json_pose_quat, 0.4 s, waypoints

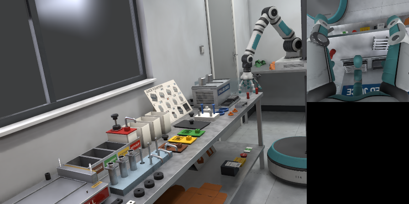R 350 371 107, 7 -1 -100, 87 48 5, 121, tips 0 -105 139, 98 -32 140, 48 66 147, 11 -15 113, -78 -25 147. Base. Camera -358 2677 616, 57 -79 -21, -82 -55 -14
{"arm": {"position": [0.350, 0.371, 0.107], "rotation": [0.030, 0.508, 0.861, 0.013], "gripper": 0.121, "thumb": [0.000, -0.105, 0.139], "index": [0.098, -0.032, 0.140], "middle": [0.048, 0.066, 0.147], "ring": [0.011, -0.015, 0.113], "little": [-0.078, -0.025, 0.147]}, "base": [0.000, 0.000, 0.000]}

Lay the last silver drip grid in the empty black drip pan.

{"arm": {"position": [0.350, 0.372, 0.106], "rotation": [0.031, 0.508, 0.861, 0.012], "thumb": [0.000, -0.105, 0.138], "middle": [0.049, 0.066, 0.147], "little": [-0.078, -0.025, 0.146]}, "base": [0.001, 0.087, 0.003]}
